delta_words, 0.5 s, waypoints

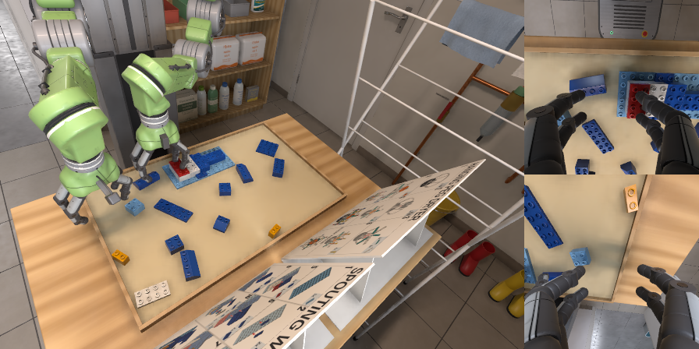R -281 520 372, -15 98 13, -64 1 -77, 74, tips 19 -45 147, 18 45 146, -18 45 146, -18 -45 147. L -186 547 520, 0 100 1, 78 -1 62, 72, tips 18 42 149, 18 -46 147, -18 -46 147, -18 46 147. Base. Camera 1448, 11 71 69, 99 -15 0

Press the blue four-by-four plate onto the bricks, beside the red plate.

R right 1 away 2 cw 6t500500500i500500500m500499500r500500500 L right 13 up 3 away 9 ccw 1 close 7t500498493i500506495m500505496r500495495 B500500500
